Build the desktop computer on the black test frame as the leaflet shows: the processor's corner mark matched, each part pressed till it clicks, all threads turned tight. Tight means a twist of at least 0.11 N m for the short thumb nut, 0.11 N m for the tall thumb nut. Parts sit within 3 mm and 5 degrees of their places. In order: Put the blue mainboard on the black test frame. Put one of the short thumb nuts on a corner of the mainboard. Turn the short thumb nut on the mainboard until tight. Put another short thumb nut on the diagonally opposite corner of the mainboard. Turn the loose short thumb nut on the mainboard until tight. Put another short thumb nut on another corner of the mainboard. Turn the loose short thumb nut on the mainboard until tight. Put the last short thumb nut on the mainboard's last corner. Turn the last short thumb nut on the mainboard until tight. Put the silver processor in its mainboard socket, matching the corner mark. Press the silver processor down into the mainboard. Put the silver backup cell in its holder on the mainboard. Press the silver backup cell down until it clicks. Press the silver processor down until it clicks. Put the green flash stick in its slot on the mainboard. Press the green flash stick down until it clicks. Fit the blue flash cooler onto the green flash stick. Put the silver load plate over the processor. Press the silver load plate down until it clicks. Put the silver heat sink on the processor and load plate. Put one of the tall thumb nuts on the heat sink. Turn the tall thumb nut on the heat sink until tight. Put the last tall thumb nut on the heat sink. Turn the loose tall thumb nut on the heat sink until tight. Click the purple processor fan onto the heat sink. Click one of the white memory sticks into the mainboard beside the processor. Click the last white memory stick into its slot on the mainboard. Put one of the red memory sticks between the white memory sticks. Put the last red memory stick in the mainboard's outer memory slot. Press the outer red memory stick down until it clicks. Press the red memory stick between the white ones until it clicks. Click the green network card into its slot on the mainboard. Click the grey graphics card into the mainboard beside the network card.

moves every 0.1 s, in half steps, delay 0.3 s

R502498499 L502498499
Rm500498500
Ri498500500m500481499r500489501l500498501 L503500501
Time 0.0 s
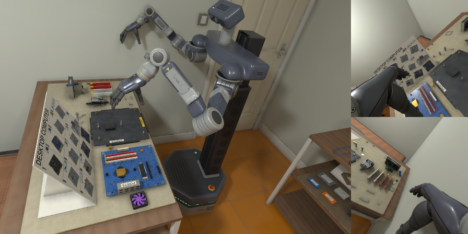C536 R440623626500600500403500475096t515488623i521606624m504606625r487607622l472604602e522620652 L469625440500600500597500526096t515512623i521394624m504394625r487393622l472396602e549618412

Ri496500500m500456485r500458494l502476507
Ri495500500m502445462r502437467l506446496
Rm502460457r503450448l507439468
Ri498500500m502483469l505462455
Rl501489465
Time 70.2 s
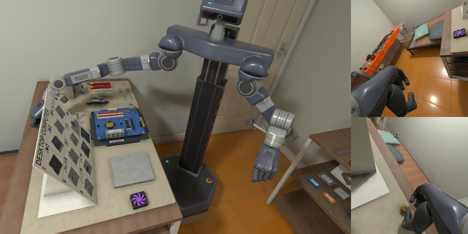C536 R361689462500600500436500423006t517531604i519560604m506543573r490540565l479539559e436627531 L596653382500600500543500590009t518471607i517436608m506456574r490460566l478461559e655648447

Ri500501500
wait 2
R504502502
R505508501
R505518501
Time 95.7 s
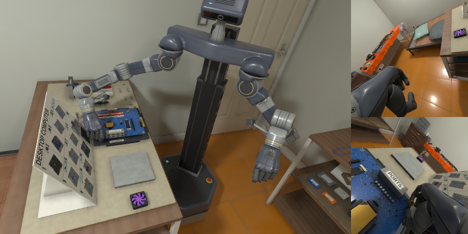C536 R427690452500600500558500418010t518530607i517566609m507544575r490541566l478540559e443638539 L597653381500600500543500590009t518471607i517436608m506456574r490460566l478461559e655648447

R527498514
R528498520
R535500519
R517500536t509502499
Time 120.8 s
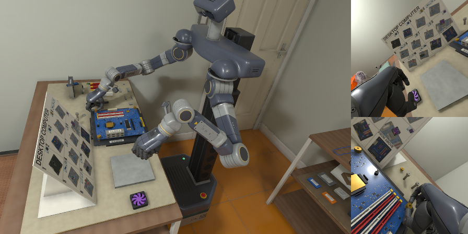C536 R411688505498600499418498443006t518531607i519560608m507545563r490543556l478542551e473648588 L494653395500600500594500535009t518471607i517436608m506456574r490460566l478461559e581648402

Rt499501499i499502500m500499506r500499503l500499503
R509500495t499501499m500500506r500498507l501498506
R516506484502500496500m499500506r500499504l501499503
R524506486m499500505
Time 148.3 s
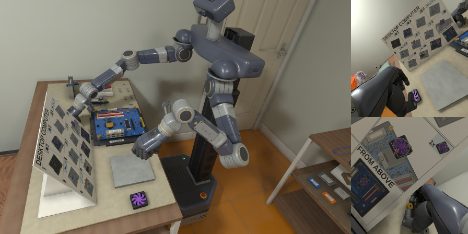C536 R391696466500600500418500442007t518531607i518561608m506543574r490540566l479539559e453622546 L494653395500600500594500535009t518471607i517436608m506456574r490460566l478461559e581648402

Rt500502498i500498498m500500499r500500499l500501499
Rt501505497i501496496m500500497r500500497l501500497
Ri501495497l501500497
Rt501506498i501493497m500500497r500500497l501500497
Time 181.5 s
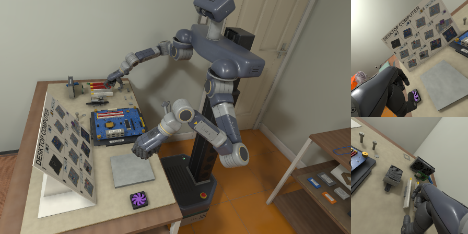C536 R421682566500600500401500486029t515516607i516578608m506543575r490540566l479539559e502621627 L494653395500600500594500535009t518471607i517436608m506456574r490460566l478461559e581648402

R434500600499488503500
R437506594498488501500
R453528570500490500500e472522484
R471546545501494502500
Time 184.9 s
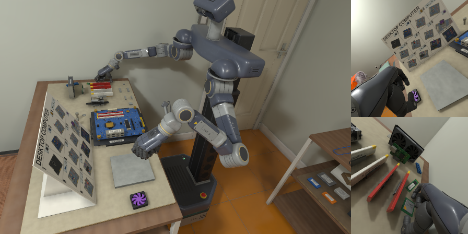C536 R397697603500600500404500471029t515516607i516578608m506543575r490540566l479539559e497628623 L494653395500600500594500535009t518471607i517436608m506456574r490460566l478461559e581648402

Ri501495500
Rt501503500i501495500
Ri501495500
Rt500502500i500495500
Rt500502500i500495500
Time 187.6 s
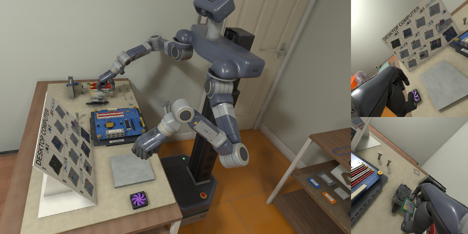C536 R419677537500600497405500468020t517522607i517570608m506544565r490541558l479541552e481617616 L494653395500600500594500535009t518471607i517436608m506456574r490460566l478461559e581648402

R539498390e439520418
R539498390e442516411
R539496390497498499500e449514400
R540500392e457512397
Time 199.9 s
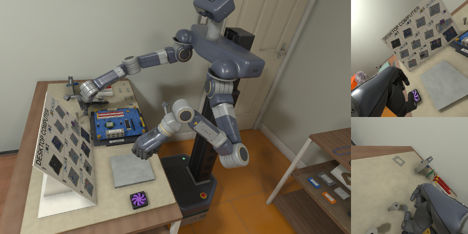C536 R396691503500600500442500582017t517524606i517570608m506543574r490540566l478539560e456629545 L494653395500600500594500535009t518471607i517436608m506456574r490460566l478461559e581648402

R501522502
R501514502
hold
hold
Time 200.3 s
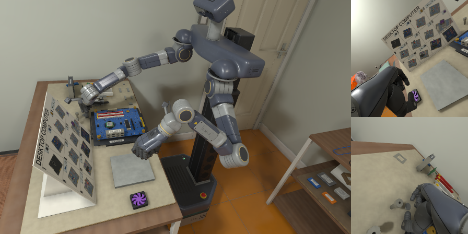C536 R396696503500600500442500582017t517524606i517570608m506543574r490540566l478539560e457631543 L494653395500600500594500535009t518471607i517436608m506456574r490460566l478461559e581648402

Ri500499500
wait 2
Rt500505500i500495500
hold
Ri501496500
Ri501496501
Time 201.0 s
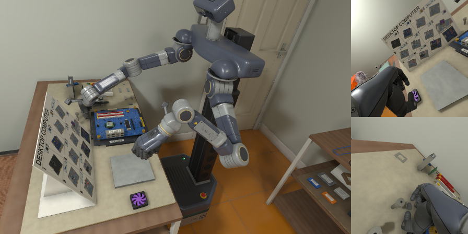C536 R396697503500600500442500582016t517525606i517569607m506543574r490540566l478539560e457631543 L494653395500600500594500535009t518471607i517436608m506456574r490460566l478461559e581648402

Ri500496501
Rt500502500i500496500
Rt500503500i500495500
Rt501504500i501495500
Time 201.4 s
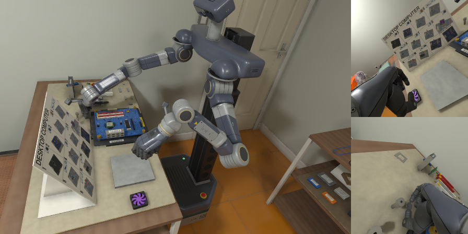C536 R396697503500600500442500582009t517529606i518564608m506543574r490540566l478539560e457631543 L494653395500600500594500535009t518471607i517436608m506456574r490460566l478461559e581648402

Rt501499500i500499500
Rt501502498i501498498m500500499r500500499l501501499
Rt500503498i500497498m500500497r500500497l501501497
Rt500504498i500496498
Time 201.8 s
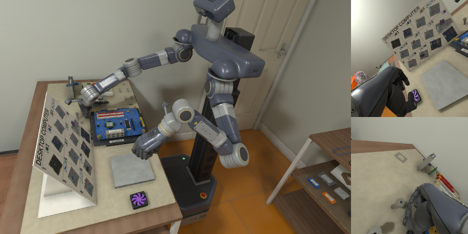C536 R396697503500600500442500582006t517531607i518561608m506543574r490540566l478539560e457631543 L494653395500600500594500535009t518471607i517436608m506456574r490460566l478461559e581648402

R501494502t500503499m500500497r500500497l500500497
R502484503m500500497r500500497l500500498
R502462503i501496499m500500497l500500498
R505438504m500500497r500500497l500501498e487472513
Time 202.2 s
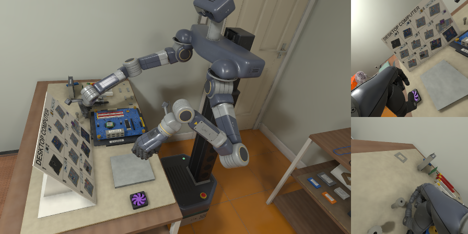C536 R396697502500600500442500581006t517531606i518561607m506543571r490540563l479540556e457631543 L494653395500600500594500535009t518471607i517436608m506456574r490460566l478461559e581648402

R521426508498496501500e483470534
R546428514500488500500m500501498r500501498l500501498
R572444519500482500500m500501498
R594468525500476500500t500503498r500501499
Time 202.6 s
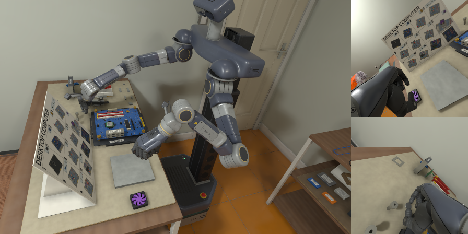C536 R398685503500600500441500581006t517532607i518561608m506543567r490540559l478540554e455627548 L494653395500600500594500535009t518471607i517436608m506456574r490460566l478461559e581648402

R610488527500474500500r499501499e508520572
R614494527502472499500e509514562
R613496525501472497500r500501499e502488555
R613498525499472498500e493454546
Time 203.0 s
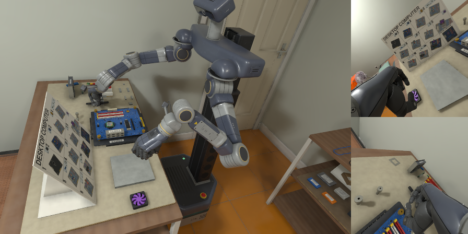C536 R417677507499600500428499570006t517532606i518561608m506544565r490541558l478541553e455629565 L494653395500600500594500535009t518471607i517436608m506456574r490460566l478461559e581648402

R611502526501472497500e486434532
R609510526501472497500e487432513
R588526522501478497500e489444497
R558548514501486497500e492470484
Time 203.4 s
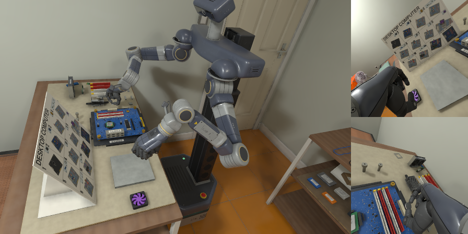C536 R442676512499600499415499553006t517532606i518561608m507544565r490542557l478541552e454621575 L494653395500600500594500535009t518471607i517436608m506456574r490460566l478461559e581648402

R530552508e497498483
R512536504e499506491
R504520502500498500500e501508497
hold
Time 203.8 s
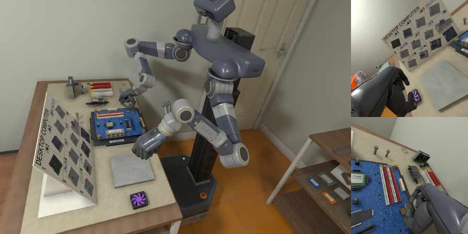C536 R455685515500600500409500542006t517532606i518561608m507544565r490542557l478541552e453614573 L494653395500600500594500535009t518471607i517436608m506456574r490460566l478461559e581648402

hold
hold
hold
hold
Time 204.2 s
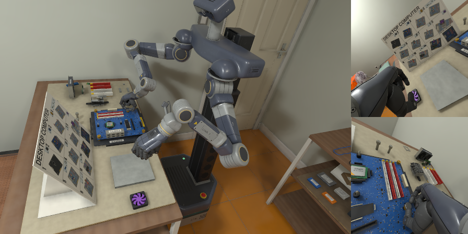C536 R456688515500600500409500542006t517532606i518561608m507544565r490542557l478541552e453615573 L494653395500600500594500535009t518471607i517436608m506456574r490460566l478461559e581648402

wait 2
R501502502
R501504502
R501506502
R501508502
R502508503
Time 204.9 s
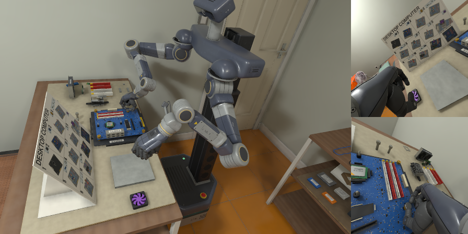C536 R455688515500600500409500542006t517532606i518561608m507544565r490542557l478541552e453615573 L494653395500600500594500535009t518471607i517436608m506456574r490460566l478461559e581648402

R501504502
R501502502t500502499
hold
hold
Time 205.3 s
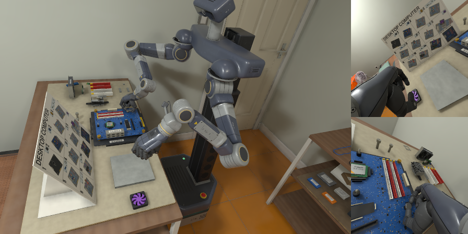C536 R455689515500600500409500542006t517532607i518561608m507544565r490542557l478541552e453616572 L494653395500600500594500535009t518471607i517436608m506456574r490460566l478461559e581648402

Rt500503498
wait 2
Rt500501499i500498499
Rt500500501i500499500
Rt500498500i500501500
Rt500497500i500503500
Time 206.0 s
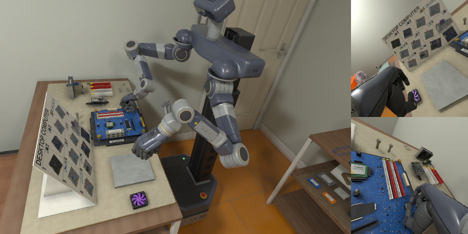C536 R455689515499600500409500542006t517532607i518561608m507544565r490542557l478541552e453616572 L494653395500600500594500535009t518471607i517436608m506456574r490460566l478461559e581648402

hold
hold
R501494502
R501488502i500501500m500500502r500500502l500500502
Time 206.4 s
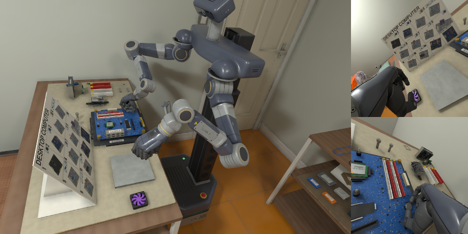C536 R455690515500600500409500542010t517529607i518563608m507544565r490542557l478541552e453616572 L494653395500600500594500535009t518471607i517436608m506456574r490460566l478461559e581648402

R501486502t500501500m500499505l500500503
Ri499500500m500499507r500498506l500499503
Rl500500503
Rm500500504r500500504l500500502
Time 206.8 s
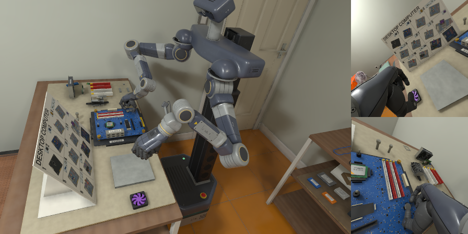C536 R455688515500600500409500542011t517529607i518565608m506544567r490542559l478541554e453616573 L494653395500600500594500535009t518471607i517436608m506456574r490460566l478461559e581648402

Rr500500502l500500502
Rr500500502
hold
Rl501499502
Rr500500501
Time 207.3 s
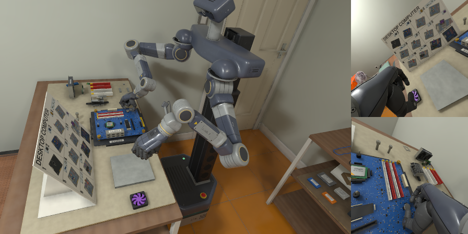C536 R455688515500600500409500542009t517530607i518564608m507543574r490540565l478540558e453616573 L494653395500600500594500535009t518471607i517436608m506456574r490460566l478461559e581648402

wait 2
Rt500505500i501495500
hold
Ri500495500
Ri500495500
Rt500501500
Rt500502500
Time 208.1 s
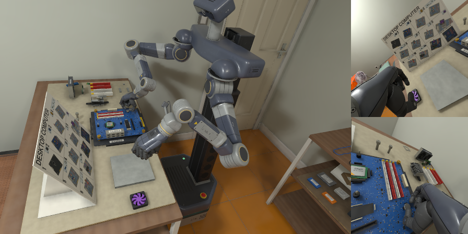C536 R455688515500600500409500542003t517534607i518560608m507543574r490540566l479539560e453616573 L494653395500600500594500535009t518471607i517436608m506456574r490460566l478461559e581648402

Rt500503500
Rt501501498i501497498
Rt501507495i502491495m500500498r500500498l500500498
Rt500500499i500498499m500500501r499500500l500499500
R501502502t500506498i500496498m500500498r500500498l500500499
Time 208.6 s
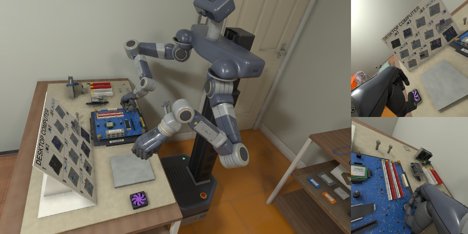C536 R455688515500600500409500542000t517537607i519556608m507543574r490540566l479539560e453616573 L494653395500600500594500535009t518471607i517436608m506456574r490460566l478461559e581648402

R501506502t500499502i499505502m500500501r500500501l500500501
R503512501t500499502i499504502
R504518502
R504524502e501510495
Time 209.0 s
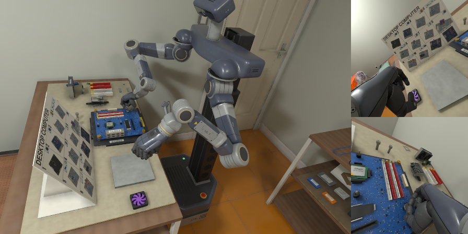C536 R455688515500600500409500542000t518540604i519552606m507543573r490540565l479539559e453616573 L494653395500600500594500535009t518471607i517436608m506456574r490460566l478461559e581648402

R505534501t500498501e501512490
R505540501
R505544501501500495500t501504500i501496501m500500499r500500498l500500499
R505544501t502513496i502489497m500500497r500500497l501500497
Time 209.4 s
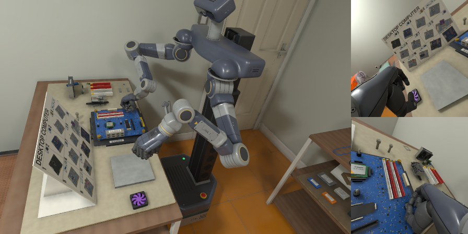C536 R456690515498600500409498542000t518539604i519555605m507543574r490540566l478539559e453617572 L494653395500600500594500535009t518471607i517436608m506456574r490460566l478461559e581648402

Rt504521489i504481491
Rt505522488i504479490m500500497r500500497l501501497
R509540499m500500497r500500497
Rm500500497r500500497l500500498
